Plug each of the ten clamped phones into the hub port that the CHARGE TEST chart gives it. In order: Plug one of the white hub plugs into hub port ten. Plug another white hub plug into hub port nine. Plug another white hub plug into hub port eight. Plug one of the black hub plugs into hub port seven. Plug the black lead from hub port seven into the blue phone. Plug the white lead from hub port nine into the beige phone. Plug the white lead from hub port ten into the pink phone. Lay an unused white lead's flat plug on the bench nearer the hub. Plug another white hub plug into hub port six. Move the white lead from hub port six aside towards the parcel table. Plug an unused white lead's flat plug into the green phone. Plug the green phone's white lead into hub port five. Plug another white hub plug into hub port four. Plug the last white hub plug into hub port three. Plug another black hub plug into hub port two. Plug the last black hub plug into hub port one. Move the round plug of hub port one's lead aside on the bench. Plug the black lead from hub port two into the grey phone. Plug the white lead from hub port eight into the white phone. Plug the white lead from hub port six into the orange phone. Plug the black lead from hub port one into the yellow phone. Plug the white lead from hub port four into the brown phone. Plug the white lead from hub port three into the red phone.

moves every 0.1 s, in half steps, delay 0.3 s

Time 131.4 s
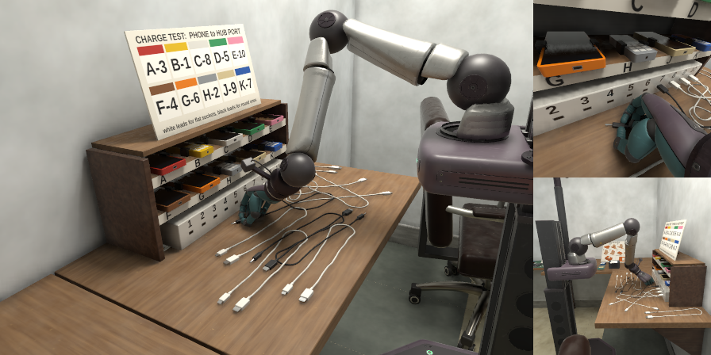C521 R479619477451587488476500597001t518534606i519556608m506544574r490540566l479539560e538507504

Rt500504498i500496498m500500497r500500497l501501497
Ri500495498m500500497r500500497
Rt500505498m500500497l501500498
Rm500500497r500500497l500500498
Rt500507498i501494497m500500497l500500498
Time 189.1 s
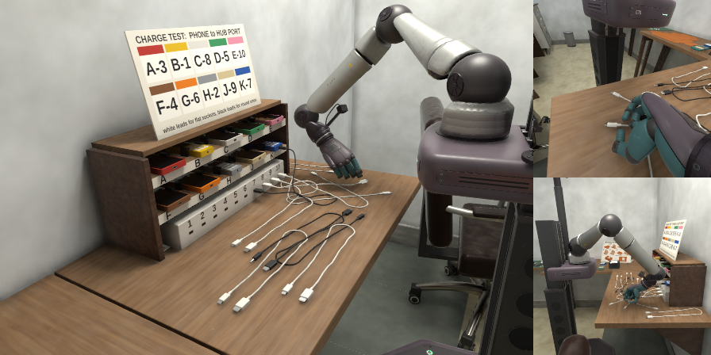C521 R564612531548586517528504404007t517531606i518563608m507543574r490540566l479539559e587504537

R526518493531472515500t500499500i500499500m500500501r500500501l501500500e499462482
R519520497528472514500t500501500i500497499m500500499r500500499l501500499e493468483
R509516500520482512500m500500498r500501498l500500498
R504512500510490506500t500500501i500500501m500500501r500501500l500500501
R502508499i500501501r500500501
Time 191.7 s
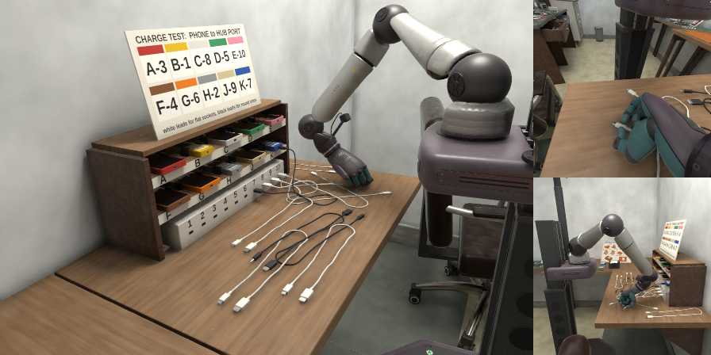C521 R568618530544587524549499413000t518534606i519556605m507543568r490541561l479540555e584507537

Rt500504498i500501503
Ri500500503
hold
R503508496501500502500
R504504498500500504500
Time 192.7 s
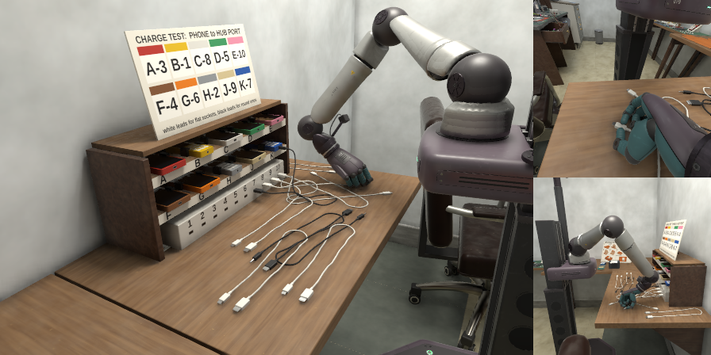C521 R568618530542588523548500412001t518533607i520554605m507543568r490541561l479540555e586506537

R511504478498560505500t499503499i500499500
R507506476499562503500
R505504479500556500500t499501501i500498498
R502500483500546500500i500498499e555514509
R500494488500530500500i500499500e549514507
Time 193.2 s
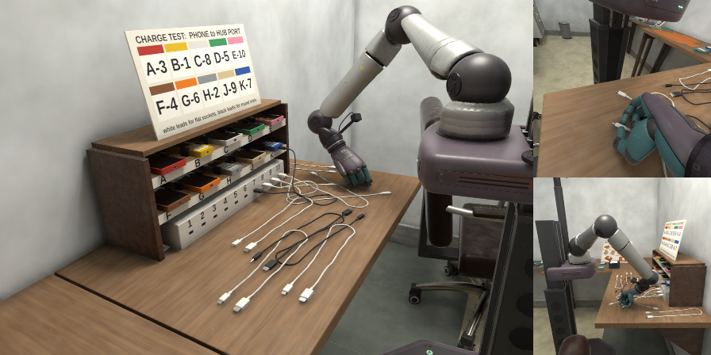C521 R569618526542591507515500401000t518536605i519555607m507543568r490541561l479540555e597506539

R501490493t500499499i500502501e537510505
R501484497499500498500t501497500i500504501e512500500
R496478497500492496500t500494500i499507500e494490497
R478470498501484493500i499507500m500500503r500500502l500500502
R458464498500480491500t500498500m500500505r500499503
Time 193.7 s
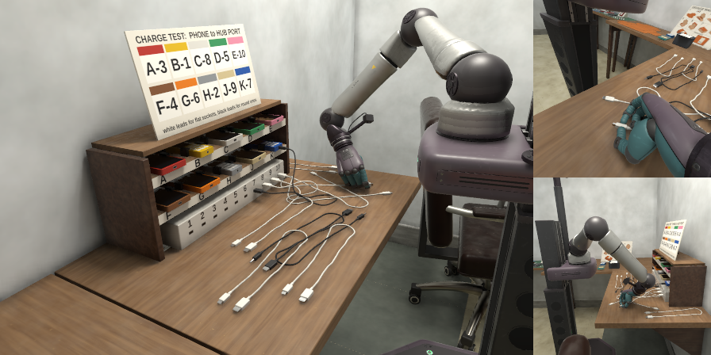C521 R570617523543590495489500401001t518534606i519557607m507543568r490541561l479540555e606508540

R461472499501482493500r500499504
R478484498m500500503r500500502l500500502
Rr500500502
hold
Rl500500501
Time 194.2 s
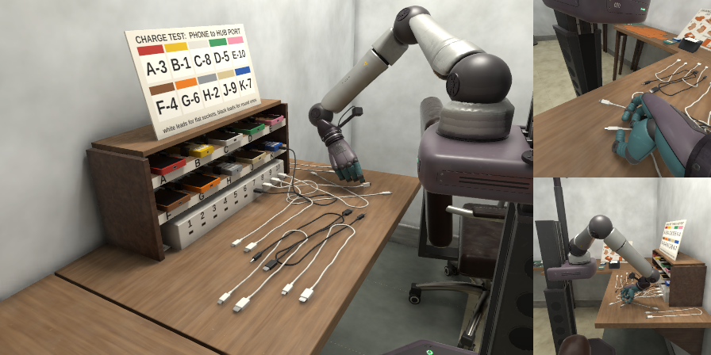C521 R564611524547588500500500400008t518530606i518564607m507543573r490540564l478540557e597506539

Rm500500501r500500501
hold
Rl501499501
hold
hold
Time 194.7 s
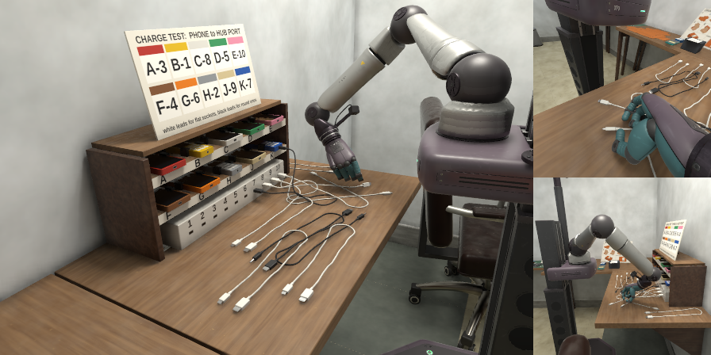C521 R564611524547588501501500400008t518531606i518564607m507543574r490540566l478540559e597506539

hold
hold
hold
hold
hold
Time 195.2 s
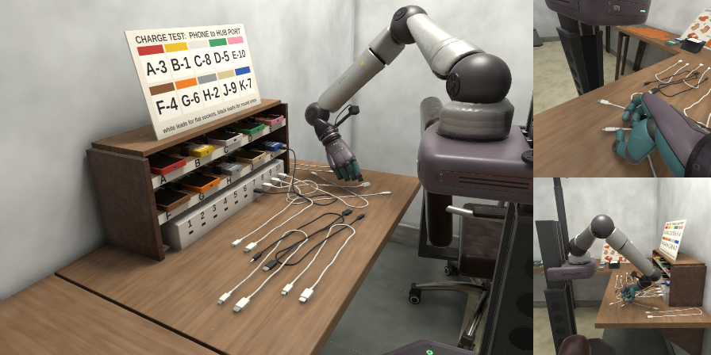C521 R564611524547588501501500400008t518531606i518564607m507543574r490540566l479539560e597506539

hold
hold
R512504489510490501500t500503500i500498500
R523510479523478504500t500502499i500498499m500500499r500500499l500500499
R531514469531470506500t499503500i500496500m500501500r499500500l500500499
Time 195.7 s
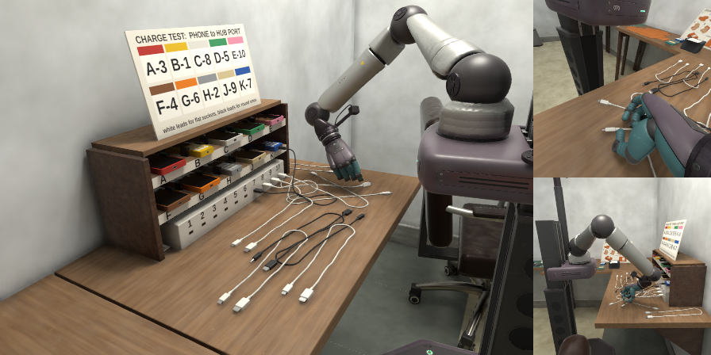C521 R564611524547588501501500400008t518531606i518564607m507543574r490540566l479539560e597506539

R532516471532468508500t500501500i500499500m500501499r500500499
R525516479529468507500t500502501i500498501m500500501r500501500l500500501
R516516491524468507500t500501500i500499500m499500500l501500500
R507512501515468506500t500501500i500499500r500500501l500500501
R502508504507470505500t500501499i500498499m500500499r500500499l500500499
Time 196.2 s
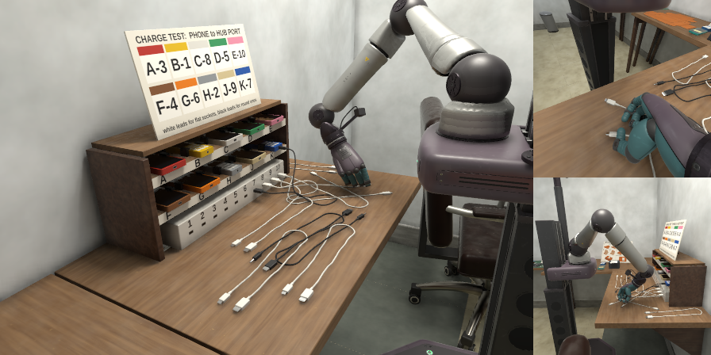C521 R569614520542587524518518403004t518533606i518561607m507544574r490540566l479539559e594497535

R499504507501478502500t500499500i500500501m500500501r500499500l500500501
R498502508t500501499i500498499m500500499r500500499l500500499
R499502510t500500501i500500501m500500501r500500501l500500501
R498502508
R499502507t500499501
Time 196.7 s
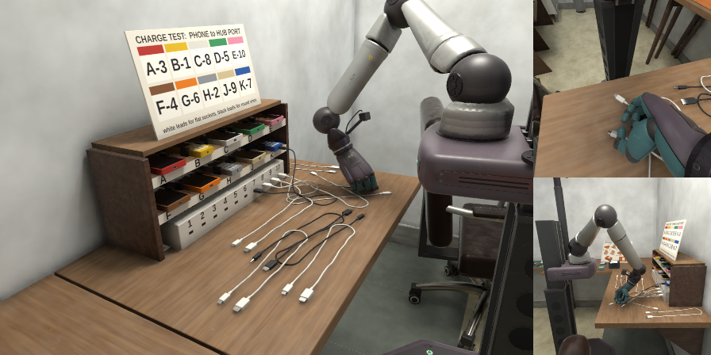C521 R569616521532586540537527411002t518534606i518560608m506543574r490540566l479539559e590495534

R497500506
R498502505i500500499
R498502505
R500504504
R499504503
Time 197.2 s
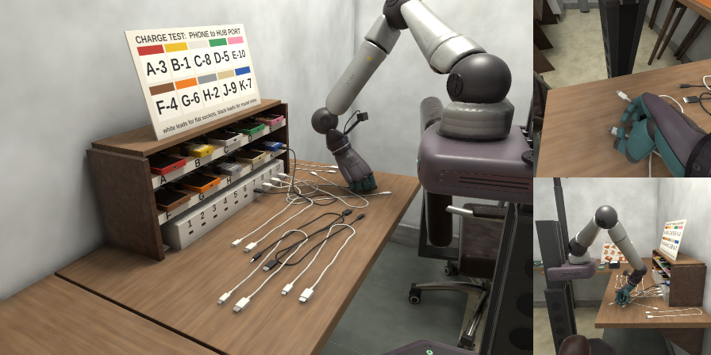C521 R568617523532586540538527411002t518534606i518560608m506543574r490540566l479539560e590496534

hold
R500502500
hold
hold
Ri500500501
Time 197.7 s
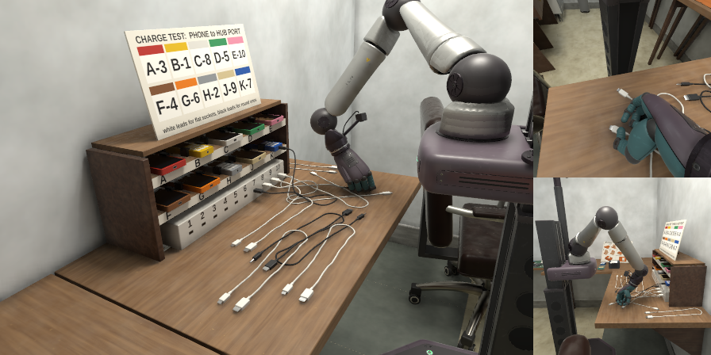C521 R568617524532586540538527411002t518534606i518560607m506543574r490540566l479539560e590497534

hold
R501500502503500501500
R500498504
R499498507i499500500
R498500508
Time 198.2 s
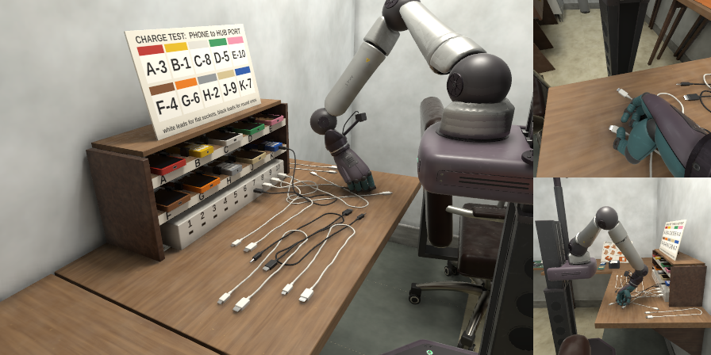C521 R568617524532586540538527411002t518534606i519560608m506543574r490540566l479539560e590497534

R498500508i499499500
R498500508t500505500i501495500
R499502507497500499500
R500502504494500497500i501494500
R500502500492500498500i500499499
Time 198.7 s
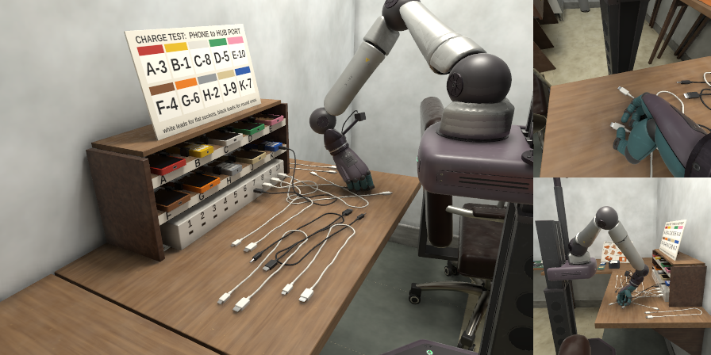C521 R567617526532586540538527412002t518534606i518560608m506543574r490540566l479539560e590497534

R500502500494500497500
Ri500500499
Rt499498500i500496499m500500499r500500499l500500499
R502502499t499500499i501494498m500500497r500500497l500500498
Rt500502498i502492496l501500497
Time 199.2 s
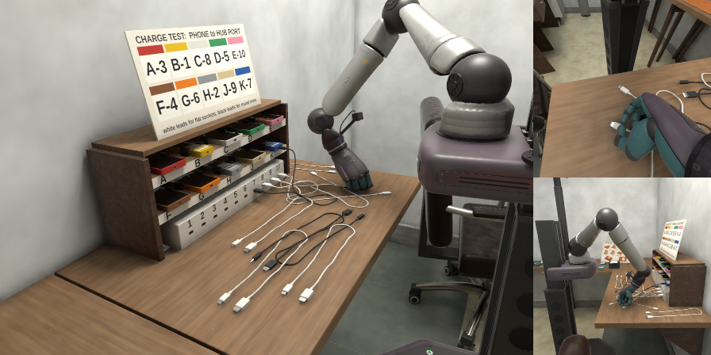C521 R567617527534587536538523410000t519539606i519557608m506543574r490540566l479539560e590499535

Ri501493496m500500497r500500497
Rt500504499i501494497m500500497r500500497l501501497
Rm500500497r500500497
R502498499504500503500m500500497r500500497l501500498
R501496497509500504500t500504499l500500498
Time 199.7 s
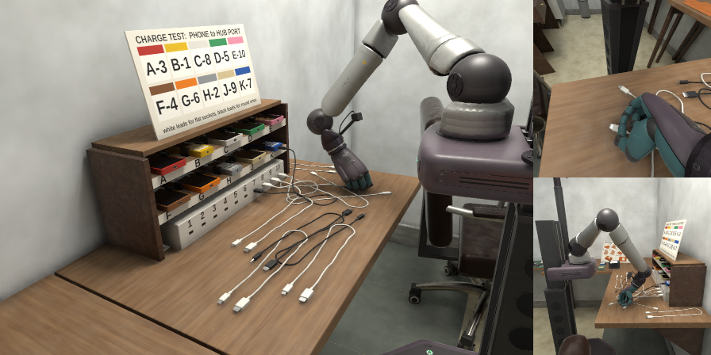C521 R567618527534587536538522410000t518539604i519551606m506543571r490540563l479539557e589499535

R503494496509500504500t500502500i500498499r500500499l500500499
R503496496506500503500t499498500i499503500m500500503r500500502l500500502
Rt500495501i499508501m500500506r500500504l500499504
Ri499508501l500499503
Ri499506501m500500503
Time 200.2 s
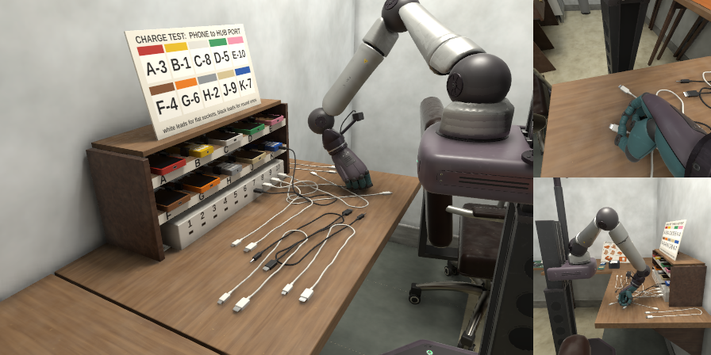C521 R567617527532586540538527411000t518539605i519552607m506543568r491540560l479540555e590497534

R500498500m500500502r500500502l500500502
R499498503
R498498505t499499501
R498500508r499500501
R498500508t499504500i500496500
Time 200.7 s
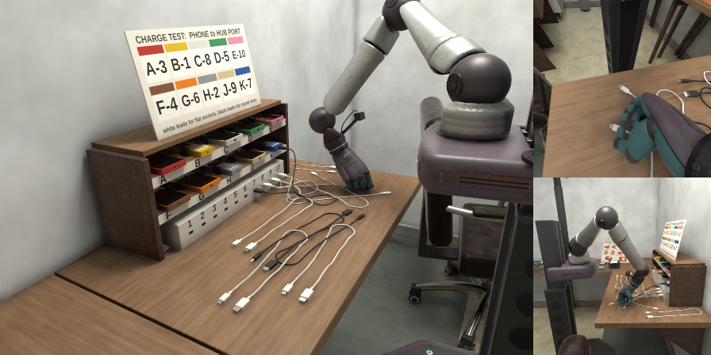C521 R567617527532586540538528412001t518535606i518560608m507543574r491540564l479539558e590497534

R497500506499500498500t500505500i501495500
R497502504497500499500
R501502502496500497500t501500499i501498498
R502502499495500498500t501503497i501496497m500500498r500501499l500500499
Rt501506495i501494496m500500497r500500497l501500497
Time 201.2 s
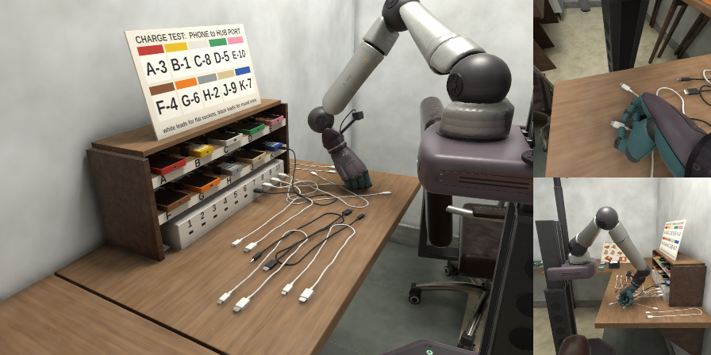C521 R566617528532586540538527411000t517536607i518559609m507543574r490540566l479539559e589498535

Rm500500497
Rm500500497r500500497l501501497
Rm500500497r500500497l501501497
Rm500500497
Rt500506497m500500497r500500497l500500498
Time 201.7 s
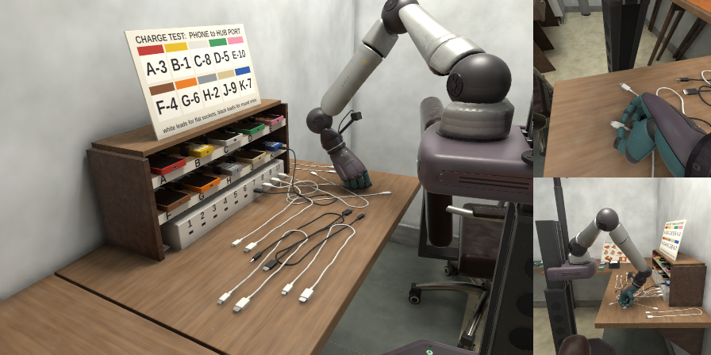C521 R566618529533586538538524411001t518535607i519558608m507543572r490540563l479539557e590499535

R500500500496500497500t500505498i500495498m500500497r500501497l500500498
R500500500491500496500i500496498m500500497l500500498
R500502500483500493500t500504498m500500497l500501498
R502504499479500491500i501497498m500501498r500501499l500501499
R501506502476500490500m500501500r500502500l500501500
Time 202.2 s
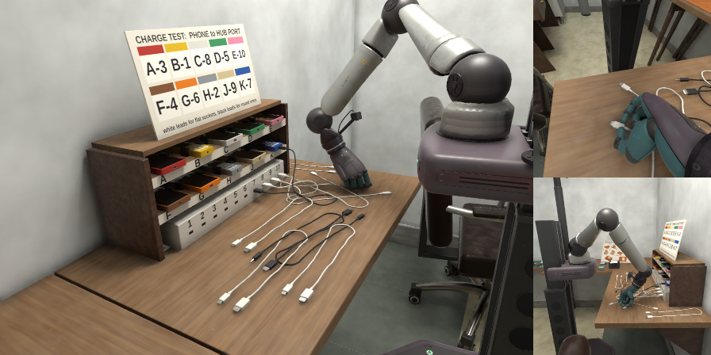C521 R566618529534587537538523410001t517535607i518558608m507543567r490540559l479540553e589500535

R500506500476500490500t501504498r500501501l500500501
R502506499482500492500i500498499m500500502
R502506499485500494500t500503499l501500501
R502506499491500496500r500500501l501500501
Rm500500501
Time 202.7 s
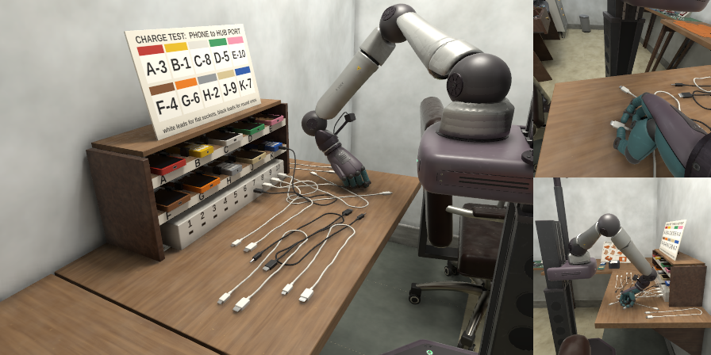C521 R566618528540589522539506408001t518535606i519558608m507544565r490542558l478541553e589507538

R504504498
Rm500500501l500500501
Rr500499501
hold
hold
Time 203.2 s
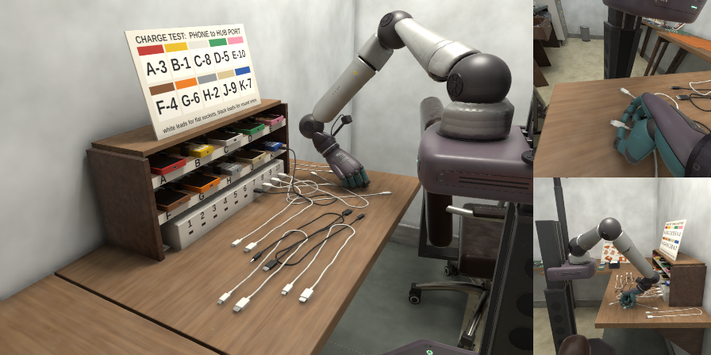C521 R566619528542589518539500408001t518535606i518558607m507544567r490541560l479541554e588509538

Rt499504499i500497499m500500501
Rt500507497i501494498m499500500
Rt500509496i502492497m500500498r500501498l500500499
Rt500510496i502492496m500500497l500501498
Rr500501497
Rt500509496m500501498l500501498
Rm500501498r499501498l500500498
R501496497
R494466494502492499500e502480495
R484430491502482499500
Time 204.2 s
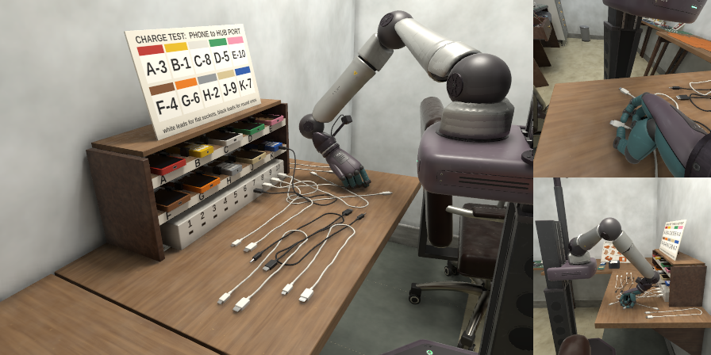C521 R566619528542589518539500408001t518535606i519558608m506544564r490542557l478542552e588509538

R471398484500462500500
R461384478500444500500
R452386474500428500500
R443396472502422499500
R433420468501420497500
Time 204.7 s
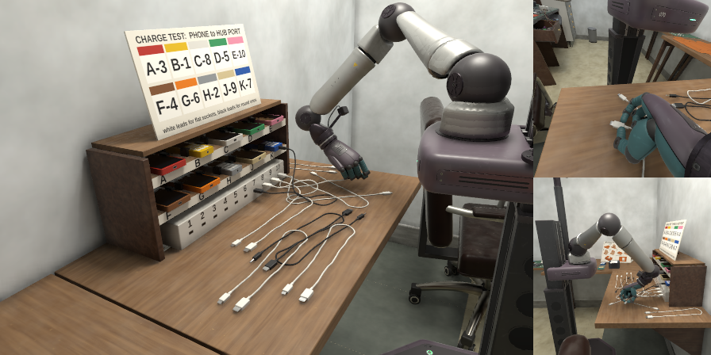C521 R563607527539589524552500415001t518535606i519558608m506545563r490543557l478542551e586498534

R419444464499418498500
R411470462499418498500e430494463
R405488460500416500500e426506465
R403500460502416499500e426512465
R400504459500416500500
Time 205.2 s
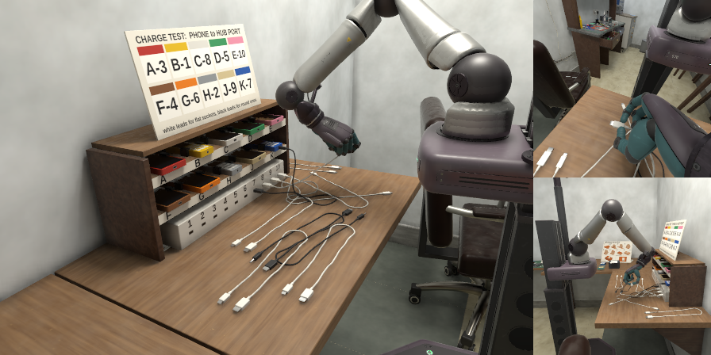C521 R547588521519589541591500459001t518535606i519558608m506545563r490543557l478542551e574487523

R396504459500418500500
R393506463501420502500
R388510474501424502500
R385514490501432502500
R395518507500450500500
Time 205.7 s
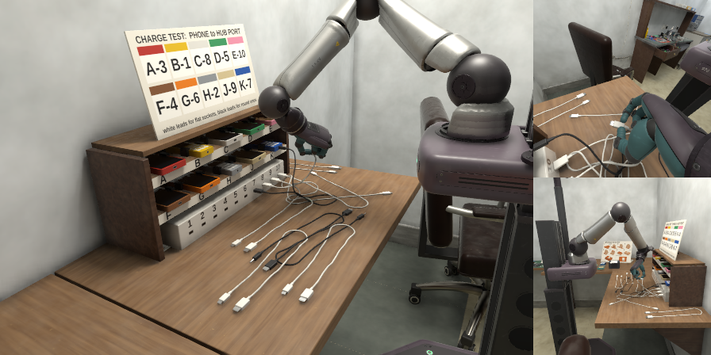C521 R524588513491589544598499522001t518535606i519558608m506545563r490543557l478542551e559489515

R413518520500470500500e470532496
R443512524501486502500
R469506519
R488500511
hold
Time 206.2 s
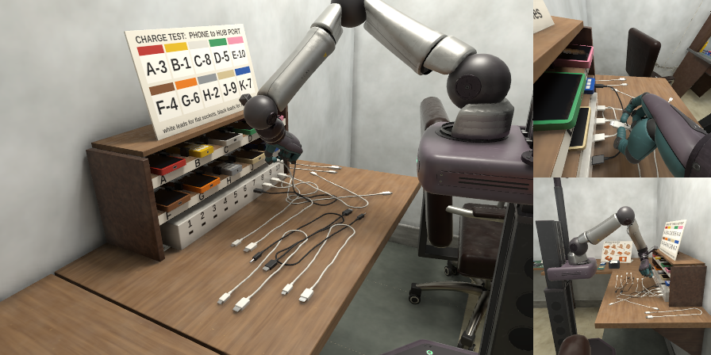C521 R500591512474589537581499558001t518535606i519558608m506545563r490543557l478542551e551494512

hold
hold
hold
hold
hold
R504498500
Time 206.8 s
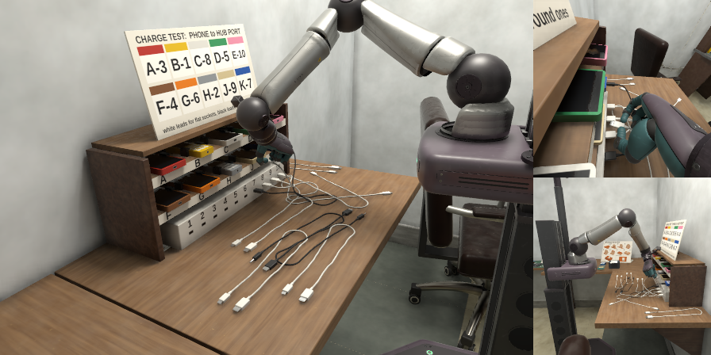C521 R497592514473589537581500559001t518535606i519558608m506545563r490543557l478542551e550495512

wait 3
R505500509500474500500
R507500517500454500500
R506498519500456500500
R500496513
R497498506
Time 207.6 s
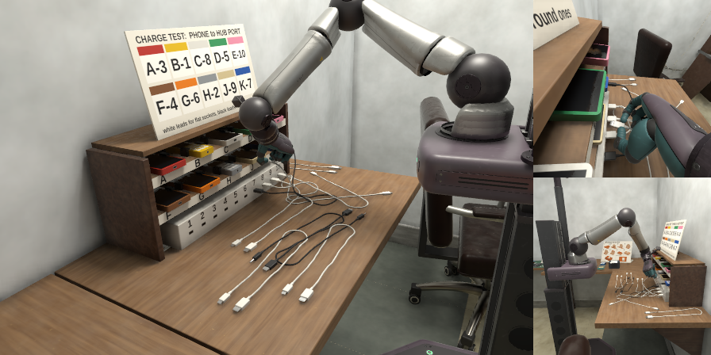C521 R497592515469589534573500569001t518535606i519558608m506545563r490543557l478542551e553493513

hold
hold
hold
R501498502t502509496r500501499
R499498503
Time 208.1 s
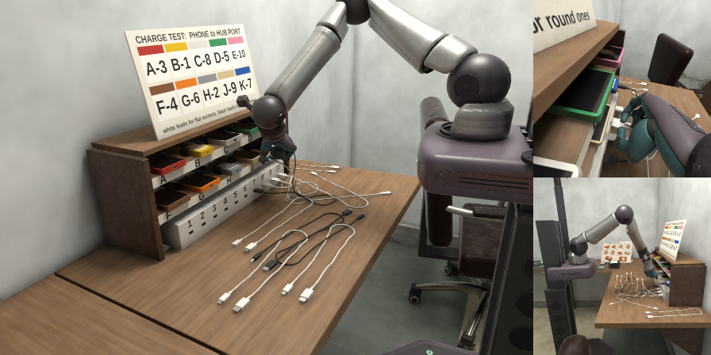C521 R497592517465589530565500576001t518535606i519558608m506545563r490543557l478542551e556491514

R497500504
hold
R498500501
R498498501
hold
hold
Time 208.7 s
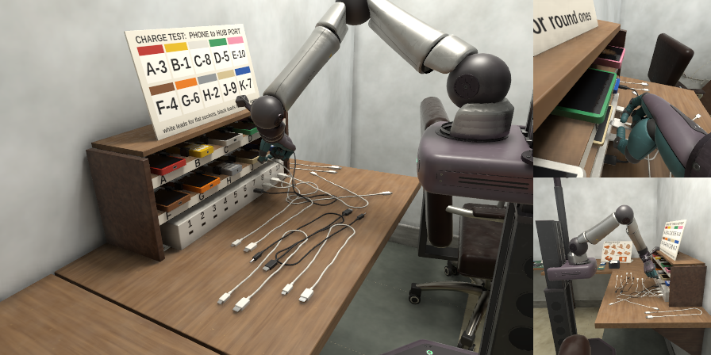C521 R496592517465589530565500576001t518535606i519558608m506545563r490544556l478542551e555491514

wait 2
R504500498
hold
R501498497
hold
R500498500
hold
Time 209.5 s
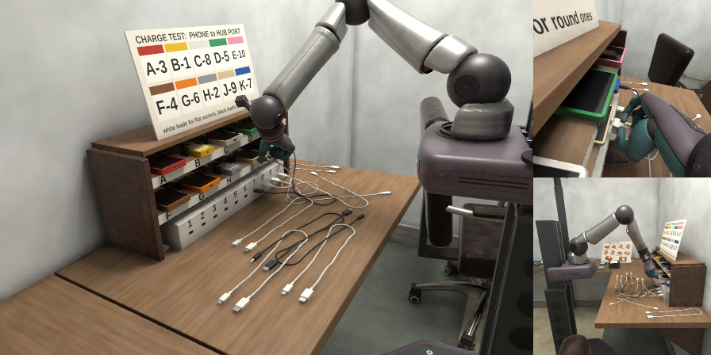C521 R496592517465589530565500576001t518535606i519558608m506545563r490544556l478542551e555491513

hold
R501500502500498500500t502515492i502486492r500499501l501500501
R501498502500496500500t503521486i503480486
R499498503t503522486i504480486
R497498504t503522485r500500499
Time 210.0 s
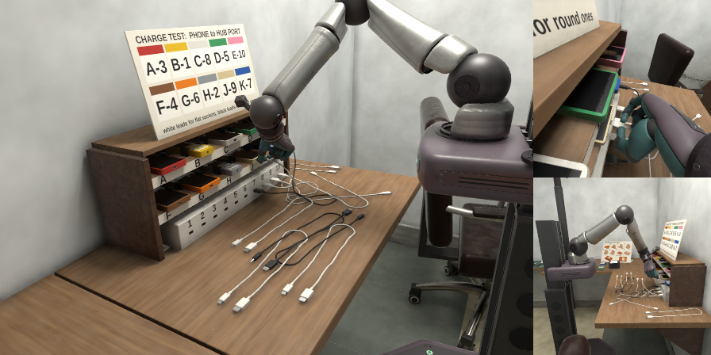C521 R496592517465589530565500576001t518535606i519558608m506545563r490543556l478542551e555491513

R496498505500502500500l500500499
R494498506500504500500
hold
R494498506
hold
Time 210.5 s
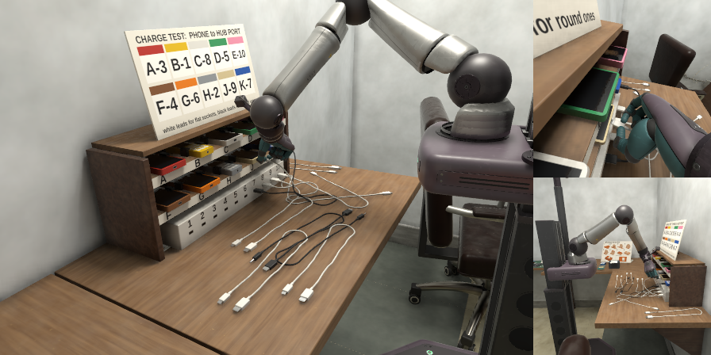C521 R495592517466589530565500576001t519535607i518558608m506545563r490543556l478541551e555491513

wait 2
R497498504t502519488i504482488m500500499r500501500
R501498502t501516490i503484490
R504498500t501514492i503486492
R510498497t501513493i502487493
Rt501512493i502488493
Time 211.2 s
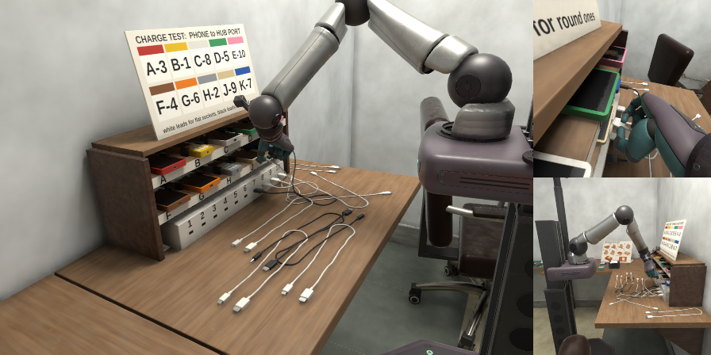C521 R495592517466589530565500576001t518535607i518558608m506545563r490543556l478541551e555492513

Rt501511494i502489494
Ri502490494
Rt501510495
hold
R504500498500496500500
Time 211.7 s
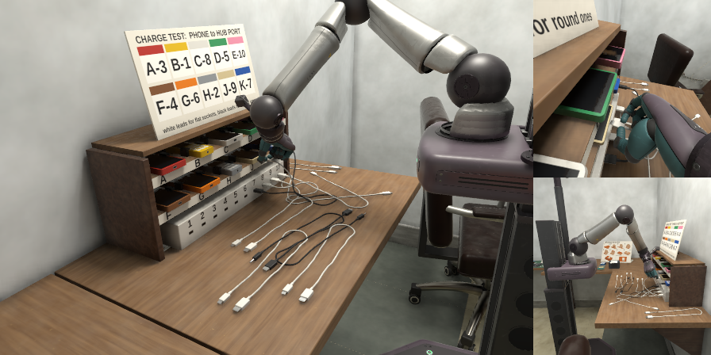C521 R496592517466589530565500576001t518535607i518558609m506545562r490543556l478541551e555491513

R505498502501478502500
R509498504502458504500i502491495
R507496505502462504500
R504498503
Rt501509495
